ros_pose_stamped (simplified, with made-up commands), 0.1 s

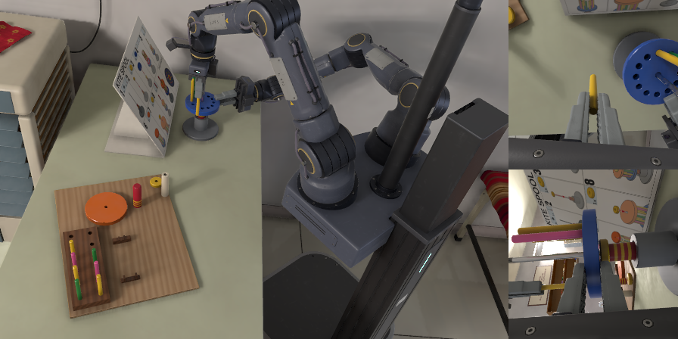R 577 110 110, 18 98 0, 0 0 -100, 14. L 516 240 226, -1 0 -100, 66 -75 -1, 8. Base. Camera -441 1001 1100, 49 -54 -69, -64 -75 14
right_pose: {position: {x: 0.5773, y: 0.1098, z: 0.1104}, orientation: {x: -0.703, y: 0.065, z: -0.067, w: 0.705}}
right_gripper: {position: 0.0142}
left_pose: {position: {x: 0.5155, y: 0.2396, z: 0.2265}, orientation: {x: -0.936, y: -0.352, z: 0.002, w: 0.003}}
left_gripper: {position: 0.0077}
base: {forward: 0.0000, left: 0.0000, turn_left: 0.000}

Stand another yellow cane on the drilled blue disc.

right_pose: {position: {x: 0.5772, y: 0.1098, z: 0.1106}, orientation: {x: -0.703, y: 0.064, z: -0.067, w: 0.706}}
right_gripper: {position: 0.0002}
left_pose: {position: {x: 0.5334, y: 0.1865, z: 0.2357}, orientation: {x: -0.957, y: -0.290, z: 0.003, w: 0.000}}
left_gripper: {position: 0.0000}
